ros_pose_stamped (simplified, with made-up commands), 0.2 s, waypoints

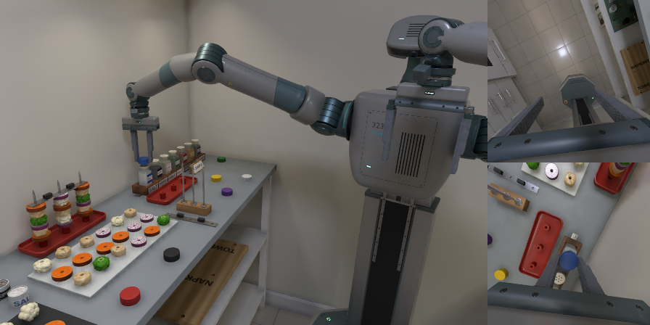R 383 -853 137, 0 0 -100, 53 -85 0, 43. L 349 94 329, 0 0 -100, 0 -100 0, 128. Base. Camera 1161 207 563, -76 -56 -32, -60 80 2
right_pose: {position: {x: 0.3828, y: -0.8525, z: 0.1370}, orientation: {x: -0.961, y: -0.277, z: -0.001, w: 0.002}}
right_gripper: {position: 0.0431}
left_pose: {position: {x: 0.3495, y: 0.0942, z: 0.3291}, orientation: {x: -1.000, y: 0.000, z: 0.001, w: 0.000}}
left_gripper: {position: 0.1280}
base: {forward: 0.0000, left: 0.0000, turn_left: 0.000}

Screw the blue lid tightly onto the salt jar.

right_pose: {position: {x: 0.3819, y: -0.8537, z: 0.1274}, orientation: {x: -0.961, y: -0.277, z: -0.001, w: 0.002}}
right_gripper: {position: 0.0372}
left_pose: {position: {x: 0.3492, y: 0.0942, z: 0.3292}, orientation: {x: -1.000, y: 0.000, z: 0.001, w: 0.001}}
